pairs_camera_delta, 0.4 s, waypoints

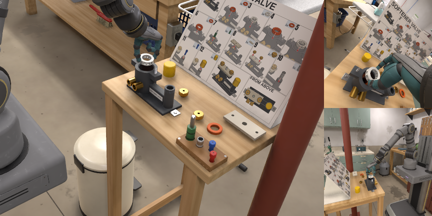R -41 -142 1040, -13 71 69, 89 -23 40, 23, tips 13 15 104, 13 63 106, 5 37 53. Base. Camera 644, 7 -78 -62

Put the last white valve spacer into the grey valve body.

position x=+1 y=+1 z=+1 grip=-15 thumb thumb_x=+0 thumb_y=+9 thumb_z=-1 index index_x=+1 index_y=-10 index_z=-2 middle middle_x=+0 middle_y=+0 middle_z=+1 | base forward=+0 left=+0 turn_left=+0.0
